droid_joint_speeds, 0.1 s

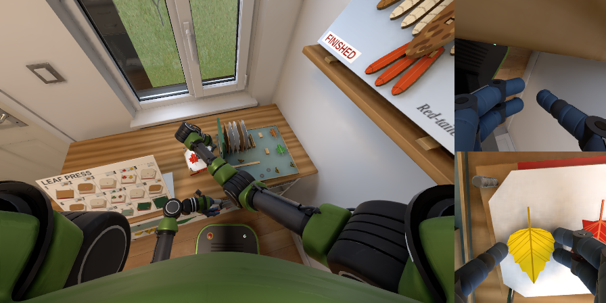R joints -43 37 59 -39 -106 -79, 546 127 842, -1 1 -100, -42 91 1, 46, tips 0 -32 145, 12 32 147, -12 31 146. L joints 0 -38 122 73 -71 105, 248 45 805, 0 -56 -83, 46 -73 50, 12, tips 0 15 145, 12 -14 146, -12 -14 146. Torso joints 607. Base. Head 1 59. Camera 100 2 1598, 52 0 -85, 1 -100 0

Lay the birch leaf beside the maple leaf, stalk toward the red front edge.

[0.00, 0.00, 0.00, 0.00, 0.00, 0.00, 0.57, 0.000, -0.011, 0.000, 0.000, 0.000, 0.000, 0.000, 0.011, 0.000, 0.00, 0.00, 0.00, 0.00, 0.00, 0.00, 0.90, 0.000, 0.000, 0.000, 0.000, 0.000, 0.000, 0.000, 0.000, 0.000, 0.000, 0.000, 0.000, 0.00, 0.00, 0.00]
